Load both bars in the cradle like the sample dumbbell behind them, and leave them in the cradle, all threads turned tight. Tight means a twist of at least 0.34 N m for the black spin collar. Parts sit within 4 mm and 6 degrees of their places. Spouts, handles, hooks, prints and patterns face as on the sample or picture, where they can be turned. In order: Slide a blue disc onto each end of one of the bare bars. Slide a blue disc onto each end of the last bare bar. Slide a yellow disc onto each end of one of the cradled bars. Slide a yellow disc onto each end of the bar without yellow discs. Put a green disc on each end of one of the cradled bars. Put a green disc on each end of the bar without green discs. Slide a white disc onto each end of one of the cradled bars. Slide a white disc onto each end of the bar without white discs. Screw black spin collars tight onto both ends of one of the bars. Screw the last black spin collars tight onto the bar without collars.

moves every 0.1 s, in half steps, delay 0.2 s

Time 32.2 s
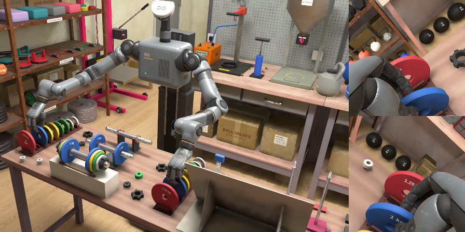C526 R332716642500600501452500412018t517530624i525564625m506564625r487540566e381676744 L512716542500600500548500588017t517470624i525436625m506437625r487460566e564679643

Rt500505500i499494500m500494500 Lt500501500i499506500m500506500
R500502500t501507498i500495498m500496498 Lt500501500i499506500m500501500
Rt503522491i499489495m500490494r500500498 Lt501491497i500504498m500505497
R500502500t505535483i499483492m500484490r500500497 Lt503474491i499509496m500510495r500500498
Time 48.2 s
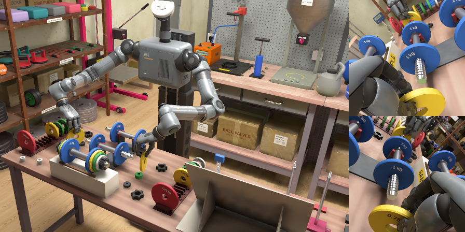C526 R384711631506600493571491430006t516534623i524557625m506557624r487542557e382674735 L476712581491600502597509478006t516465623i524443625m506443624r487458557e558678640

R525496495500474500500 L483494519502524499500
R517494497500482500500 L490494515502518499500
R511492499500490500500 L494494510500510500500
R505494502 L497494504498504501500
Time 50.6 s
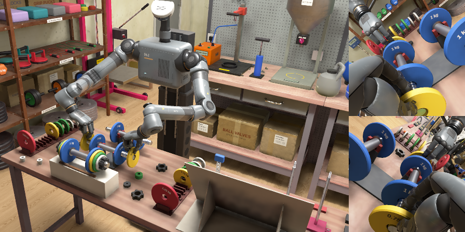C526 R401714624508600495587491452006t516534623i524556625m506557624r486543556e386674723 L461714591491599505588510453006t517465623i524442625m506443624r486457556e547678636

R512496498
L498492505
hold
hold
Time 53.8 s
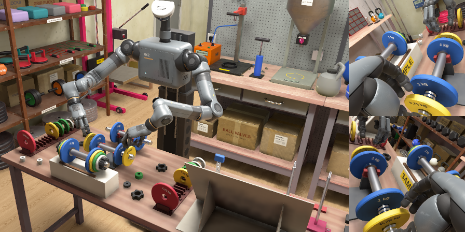C526 R398706625524597494527487404037t516520623i526573625m506573625r487540566e385680737 L463706590481597518595513529037t517480624i526427625m506427625r487460566e558684645

R491502505505536493500 L508502493511466499500
R493504504505536493500 L507504496511466499500
R495508503507536492500 L505508497511466499500
R497512502507536492500 L504512500510466497500
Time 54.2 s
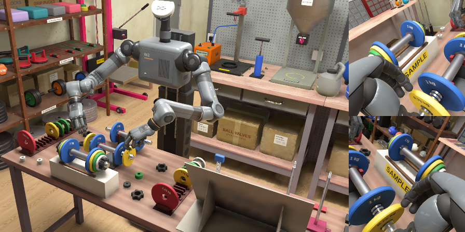C526 R396706626528596491499491400037t516520623i526573625m506573625r487540566e387682741 L464706588477595520584509553037t517480624i526427625m506427625r487460566e560687648

R501518502505534493500 L502516499508466498500
R503520501505534493500 L501520502509464500500
R501520502507536492500 L499518503511464499500
R501518502507536492500 L499520503511466499500
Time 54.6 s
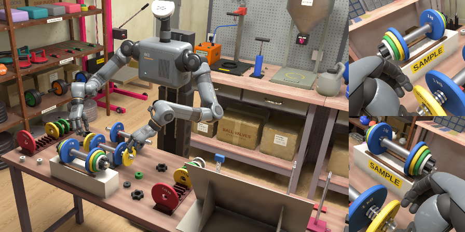C526 R396709626532594487473496404037t516520623i526573625m506573625r487540566e390686744 L465709588472594520567504574037t517480624i526427625m506427625r487460566e560690653

R501518502505534493500 L500520500511466499500
R503520501505532493500 L499520503510468497500
R503524501504526495500 L499524503508472498500
R506528499504518495500 L497526502506480499500
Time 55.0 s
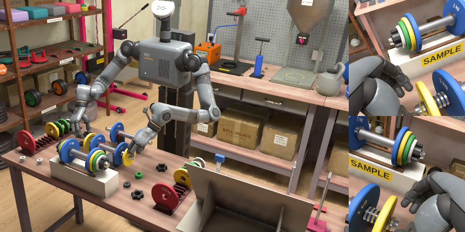C526 R396713626534592483448503414037t516520623i526573625m506573625r487540566e396691744 L465713588468593520545497589037t517480624i526427625m506427625r487460566e558694657

R516524491503510498500 L486524508503490501500
R525516484500504500500 L476518514500496500500
R533508482 L469512518
R538504481 L466504521
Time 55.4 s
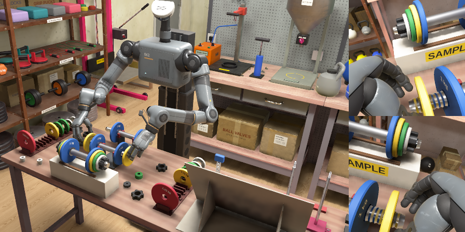C526 R399719625534592481439507421037t516520623i526573625m506573625r487540566e400694743 L463718590465592519534493594037t517480624i526427625m506427625r487460566e555697660

R536502482t501500500 L466502521500502500500
R528500484 L474500515
R516498491t502500500 L486500508
R507500496
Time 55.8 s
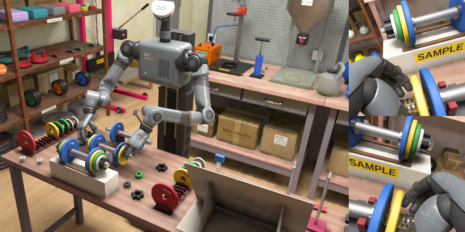C526 R405720621534592481438507422036t516520623i526573625m506573625r487540566e403696739 L456719594466592519534493594036t517480624i526427625m506427625r487460566e551698661

hold
hold
R495490503t501502501i500496500m500497500 L505490497t500497500i500503500m500503500
R484478509t501508500i499494500m500495500 L514480492t500495500i500505500m500505500
R467466518501500502500t500505500i499494500m500495500 L531466482499500498500t500495500m500505500
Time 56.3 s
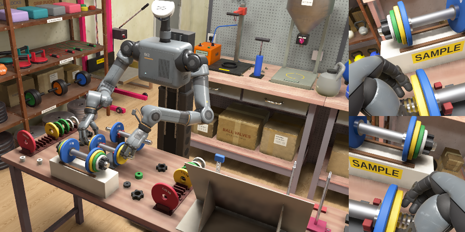C526 R407720620534592481439507421036t516520623i526573625m506573625r487540566e404696738 L455719594466592519534493594036t517480624i526427625m506427625r487460566e549699661

R452460529500498504500t500505500i499494500m500495500 L550460475496500497500t500495500i500505500m500505500
R436470540500496512500t500504500m500495500 L568470467491502496500t500495500i500505500m500505500
R423484550500496516500t500499500i500498500m500499500e465478549 L582486461486504492500t500499500i500501500m500501500
R417490553501494518500t501513496i499492497m500493497r500500499 L589494458483506489500t501485496i499507498m500507497r500500499
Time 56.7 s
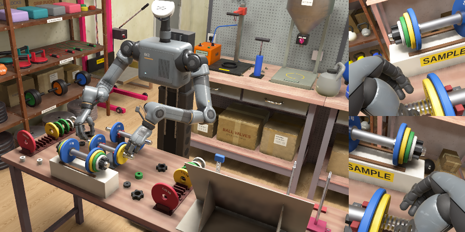C526 R400713624533592481439506421024t517526624i525566625m506567625r487540566e400694740 L461713591467593518534494594025t517474624i525432625m506432625r487460566e553697659

R416492554500494521500t500502500i500499500m500499500r500500501 L590494457483506489500t500498500i500502500m500502500r500500501
R415494557500494521500t500507498i500497499m500497499r500500499 L591494458483506491500t500493498i500504499m500504499r500500499
R415494557500494521500t501510497i500495499m500495499r500500497 L593494457483504491500t499505502i500498501m500498502r500500501
R416492556500494521500t499497501i500502501m500501501r500500501 L591496458483504489500t500504501
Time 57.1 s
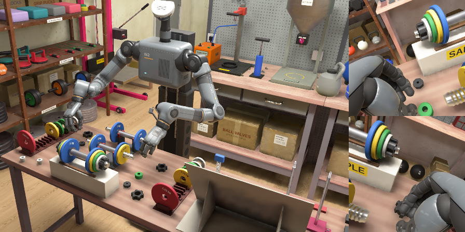C526 R382710635521596482442497419010t518534622i525560624m506562623r487540566e393689752 L480711582474596508537503593010t517465622i525438624m506438623r487460566e565693660

R416494554500494521500t499493502r500500502 L590496457483504489500m500498501
R414494555500496521500 L590496457483504489500t500502500
R416496556501496518500i500502500m500502500 L591496458483504489500
R423502550501494518500 L583504461483504491500
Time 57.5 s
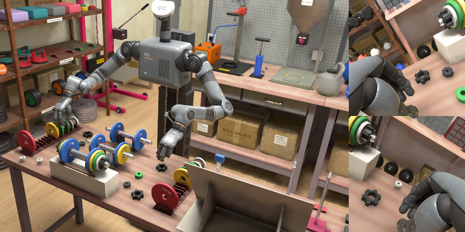C526 R363709647506598482447488416012t517533623i525562625m506562624r487540566e389684764 L501709572481598496541512590016t517469624i525436625m506436625r487460567e576688663

R432510542501494518500 L570512466486504492500
R452516529501498513500 L550516475489504492500
R473516517499500507500 L529516486
R488510507 L513510495497500499500
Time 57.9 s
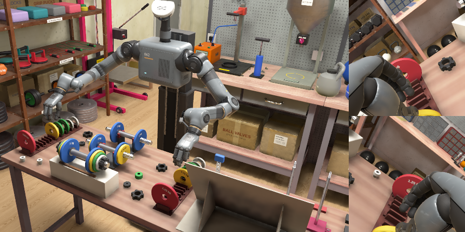C526 R346709658493598482452481414017t516530623i525563625m506564624r487540567e388679773 L519710563488598485546519587017t517470623i525436625m506436625r487460567e583684666

hold
L500500500
hold
hold
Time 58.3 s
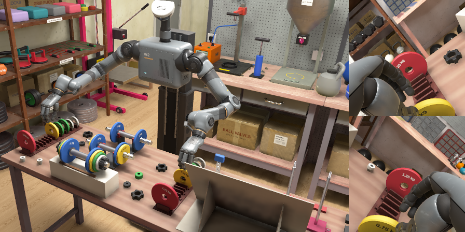C526 R342711660490598482453479414017t516530623i525564625m506564624r487540567e388678774 L523712561489598482547521586017t517470623i525436625m506436625r487460567e585684667

hold
hold
R499502498
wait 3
R504506503 L500508500499500498500
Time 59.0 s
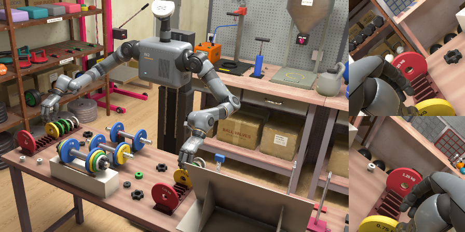C526 R342712660490598482453479414017t516530623i525564625m506564624r487540567e388679774 L523712561489598482547521586017t517470623i525436625m506436625r487460567e585684667

R504516503501498502500 L498518501
R501528502 L498528501
R499532503 L500532500
R501530502 L500528500
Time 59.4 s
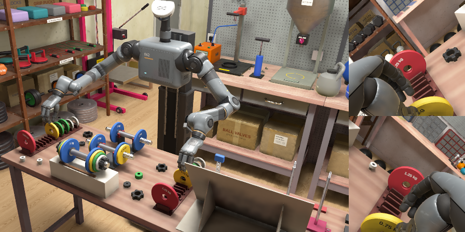C526 R342714660490598482454479414017t516530623i525564625m506564624r487540567e389679774 L523715561490598481547521586017t517470623i525436625m506436625r487460567e584684667

R500520500 L500522500
R500510500
L500502500
hold
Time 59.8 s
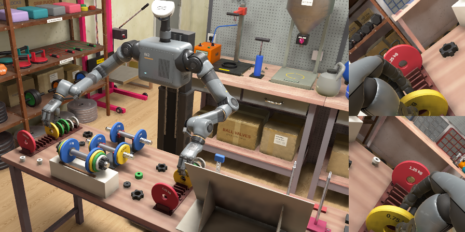C526 R342719660490598482454479414017t516530623i525564625m506564624r487540567e390681774 L523720561490598482547521586017t517470623i525436625m506436625r487460567e583686668

hold
R500500500t500505500i500495500m500495500 L500502500t500495500i500505500m500505500
R500502500
Ri499494500m500495500 Lt500501500i499506500m500506500
Rt500499500 Lt500502500i499506500m500501500
Rt502513496i499493497m500494497r500500499 Lt501492498i500503499m500503498r500500499
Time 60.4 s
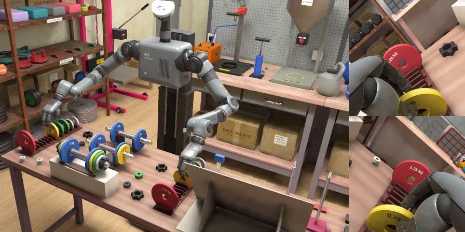C526 R342720660490598482454479414011t516533623i525560625m506560625r487540567e390681774 L523721561490598481547521586011t517467624i525439625m506440625r487460567e583686669

Rt504527489i499487494m500488494r500500497 Lt502476492i499509496m500509495r500500497
Rt505537481i499482491m500484491 Lt504464484i499515493m500515492
Rt505535482r500500497 Lt505463482i499518492m500517491r500500497
Rm500484491r500500497 Lm500518491r500500497
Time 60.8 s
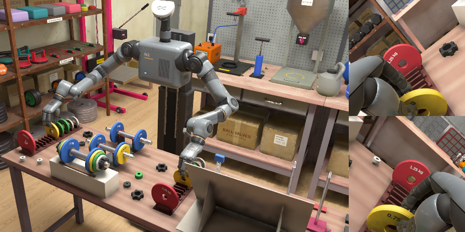C526 R342720660490598482454479414008t517534623i525558624m506558624r487540566e391681774 L523721561490598482547521586008t517467623i524442625m506442624r487460566e583686669

R499496498i498481492r500500497 Lr500500497
R499488498r500500497 L499488498r500500497
R500476500 L499476498r500500497
R502456499r500501497 L497458499500502500500
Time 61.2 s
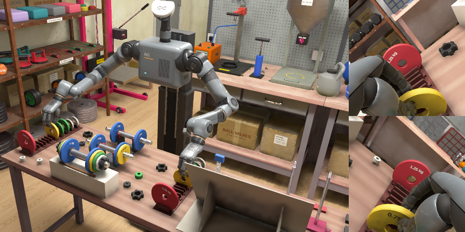C526 R342720660490598482454480414006t516536623i525558624m506558624r487540562e390681774 L523721561490598482547521586006t516465623i524442625m506442624r487460562e583686669

R506446499498498501500 L496446505498504501500r500499498
R522452490498492501500 L481450515498510501500
R538472481498484501500t506534483m500483491r500501498 L463470523500516500500
R557488471500476500500 L442486532500524500500m500517490r500499498
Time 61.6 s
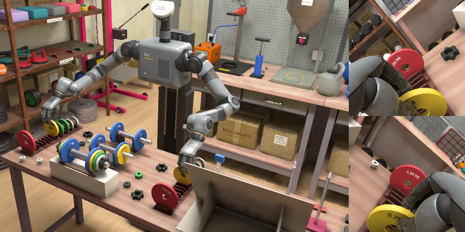C526 R342714660490598482454480413006t516536623i525558625m506558624r487541558e389679775 L522715561490598482548520585006t516465623i524442625m506442625r487460559e584684667

R571492463500470500500 L431492541499530498500
R577492469500466500500 L436492549499534498500
R572492481502464499500 L449492552500536500500
R565492494502462499500 L460492552501538502500
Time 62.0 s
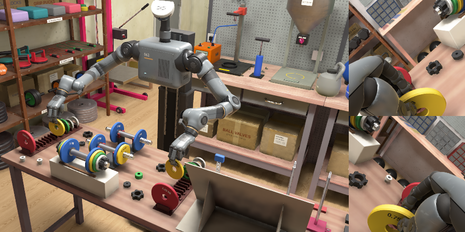C526 R354711653493598481469480407006t516536623i525558625m506558624r487542557e387677773 L510711567488598484562520576006t516465623i524443624m506443624r487458557e584682665

R558494502500462500500 L471494551500536500500
R554496507500464500500 L478494551500536500500
R551494510500464500500 L483496551502536499500
R550494516502462499500 L487496551502538499500
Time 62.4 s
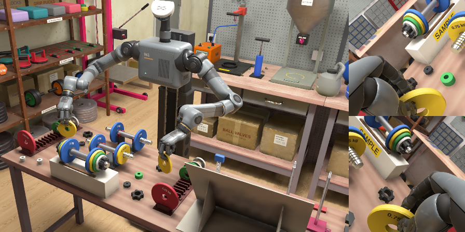C526 R368710651498598481496481402006t516535623i524558625m506558624r487542556e384673773 L500711578485598488580519556006t516465623i524443624m506443624r487458556e587679663

R549494518502462499500 L491496549500538500500
R546496518502464499500 L492494548500536500500
R546496518500464500500 L491494551502536499500
R546496518500464500500 L491494551502536499500
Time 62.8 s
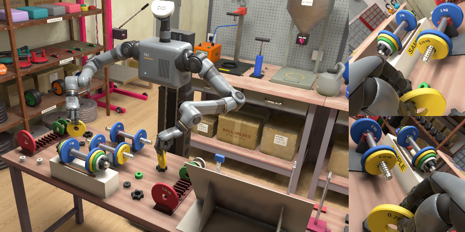C526 R379711653503598482523482404006t516536623i525558625m506558624r487542556e381668774 L497712589484598493593518532006t516465623i524443624m506443624r487458556e590675662

R546496518502464499500 L491494549502536499500
R546496518502464499500 L491496549502536499500
R546496518502464499500 L491496549500536500500
R548496517503464501500 L491496549500538500500
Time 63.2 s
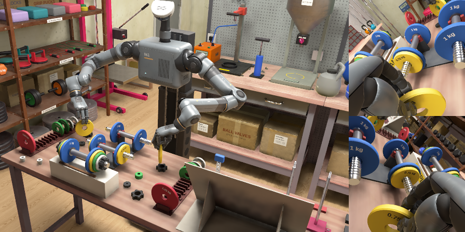C526 R390711657507598484548483414006t516535623i524558625m506558624r487542556e379665773 L494711600484599498598517506006t516465623i524443624m506443624r487458556e590672661

R548496517503464501500 L489494550502538499500
R545496516502464499500 L491496549502536499500
R545496516502464499500 L490496547499534498500t507464482r500499500
R540496514502470499500 L491496542501530497500
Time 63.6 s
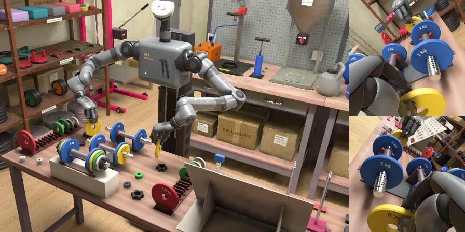C526 R400711660510599488570484430006t516536623i524558625m506558624r487542556e379666770 L492712610484599503596516478006t516465623i524443624m506443624r487458556e589672659

R532496512500476500500 L492494534502524499500
R523496508500482500500 L495496524500518500500
R515494506500488500500 L497496515500510500500
R506494503 L500494509500504500500
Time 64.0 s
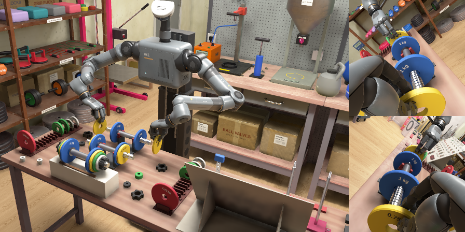C526 R409711663513599491584485448006t516535623i524558625m506558624r487542556e378667766 L490712619487599506589514457006t517465623i524442625m506443624r486457556e587672656

hold
hold
hold
hold
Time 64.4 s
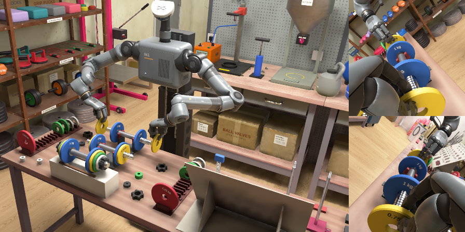C526 R410711664513599492587485453006t516535623i524558625m506558624r487542556e378668765 L489712621487599507587514453006t517465623i524442625m506443624r486457556e586672655

hold
R502494503
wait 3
R506500499 L496500505500504500500
R513504495500498500500 L489506509499506498500
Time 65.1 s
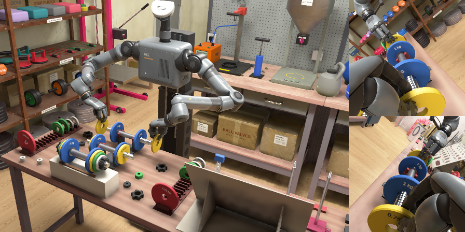C526 R411711664513599492587485453006t516535623i524558625m506558624r487542556e378668765 L489712621487599507587514453006t517465623i524442625m506443624r486457556e586672655

R520506491499498498500 L480506513499506498500
R524504489 L475504516
R526498490 L476500518500502500500
R528494489 L477496517
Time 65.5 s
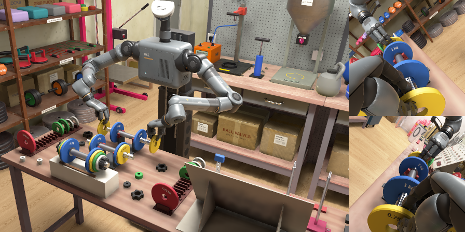C526 R414713662514599492587484453006t516535623i524558625m506558624r487542556e379669763 L486714623489599507585514450006t517465623i524442625m506443624r486457556e584674654

R529494486499500498500 L473494517501500502500
R531496485497500495500 L470494519502500503500t505464482m500516492
R527496487 L475494516503500505500
R520494491496500497500 L482494512
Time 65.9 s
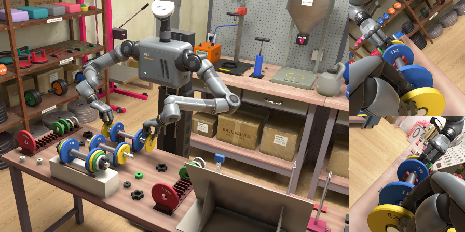C526 R420713659515599492587483453006t516535623i524558625m506558624r487542556e379671760 L480715626488599508585514449006t517465623i524442625m506443624r486457556e581676653

L492494507499500503500
R503494501499500498500
L501496502
hold
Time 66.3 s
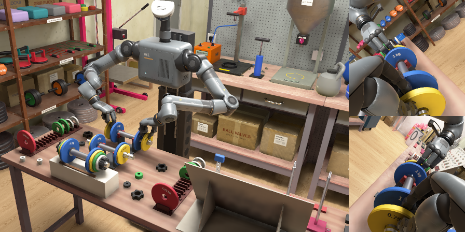C526 R423713657517598490586480454006t516535623i524558625m506558624r487542556e380673758 L477714628486599509584517449006t517465623i524442625m506443624r486457556e579677652

hold
hold
hold
L502494503
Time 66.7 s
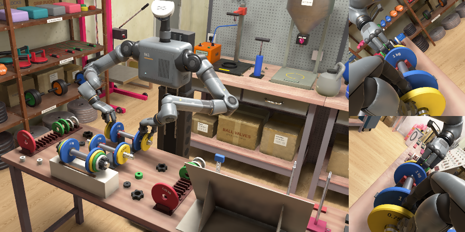C526 R423713657518598490586480454006t516535623i524558625m506558624r487542556e380674758 L476714628486599509584517449006t517465623i524442625m506443624r486457556e579677652

hold
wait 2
R501500502t503518493i499490496m500491496 L501500502t502481493i499510496m500508496
R501502502t499500500i500499500m500499500 Lt501500500i500501500m500501500
Rt500499500i500501500m500501500 Lt500501500i500499500m500499500
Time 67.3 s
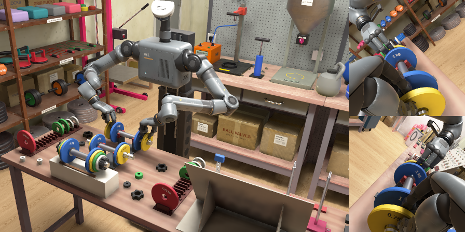C526 R423713657518598490586480454006t516535623i524558625m506558624r487542556e380674758 L477714628486599509584517449006t517465623i524442625m506443624r486457556e579677653

Rt500499500i500502500m500502500 Lt500501500i500498500m500498500
Rt500499500i500502500m500502500 L501500502t500501500i500498500m500498500
Rt500498500i500503500m500503500 Li500497500m500497500
Rt500492500i501508500m500509500r500499504 Lt500507500i501492500m500490500r500501504
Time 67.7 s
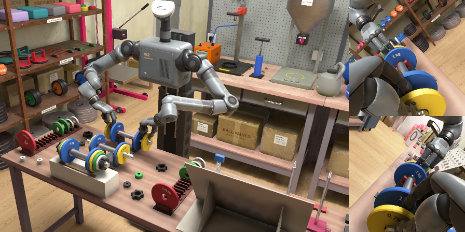C526 R423714657518598490586480454011t516533623i525560625m506560624r487542556e380674758 L477715629485599509584517449011t517469624i525440625m506441625r486457556e579677653

R501498502t501488500i501512500m500516500r500499505 L500498500t500512500i501488500m500483500r500501505
R502486499m500517500r500499505 L500486500t500510500i501490500m500482500r500501505
R502474499m500514500r500499506 L500474500t500505500m500485500r500501505
R500464500502502499500m500512500r500499505 L500466500502496499500m500489500r500501505
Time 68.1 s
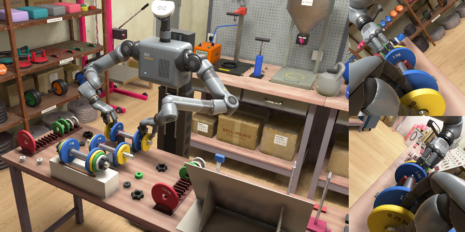C526 R423713658518598490586480454030t516524623i526570625m506569624r487541561e380674758 L477714629486599509585517449030t517477624i526431625m506431624r487458560e579677653

R501464502502508499500e489482504 L500464500503492498500r500501504
R497476502503518496500m500500501 L505476497506482499500m500500501
R492490502506526494500m500493501r500500501 L507490496508474498500m500506501
R491498505508532493500m500492501 L509496495510468497500m500507501
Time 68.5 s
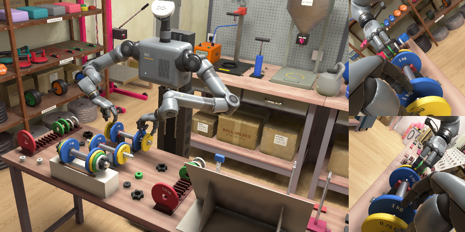C526 R423706658518598490584480450041t517520623i526573625m506582624r487540566e379671759 L477707628486599510587517454040t517480624i526427625m506419624r487460566e580676652

R490500503508534493500 L508498493511464499500m500505500
R490500503509534491500 L508500493511464499500
R491500505509534491500 L508500493510466497500
R491500505508536493500 L508500493510466497500
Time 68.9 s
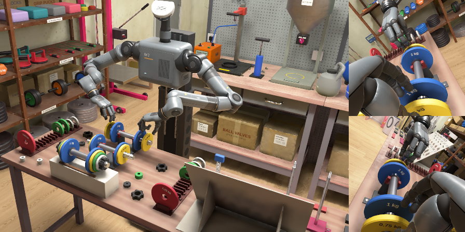C526 R421706658521597491568479430037t517520623i526573625m506574625r487540567e379670764 L479706627484598513596519478037t517480624i526427625m506426625r487460566e585675656

R490500503508536493500 L509500495511464499500
R491500505507534492500 L510502494511464499500
R491500505507534492500 L510500494510464497500
R490502503508536493500 L509500495510464497500
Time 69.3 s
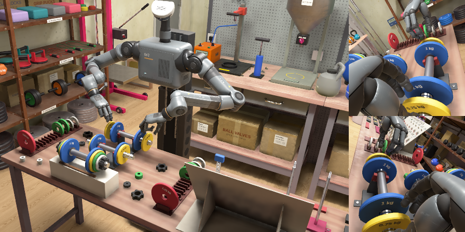C526 R419706659525596491546480413037t517520623i526573625m506574625r487540567e380669771 L480707626481597517598518506036t517480624i526427625m506426625r487460566e589675661

R490502503508536493500 L507500496510466497500
R491500505508536493500 L508502493511466499500
R491500505508534493500 L508500493511464499500
R493502504507534492500 L509502495511464496500
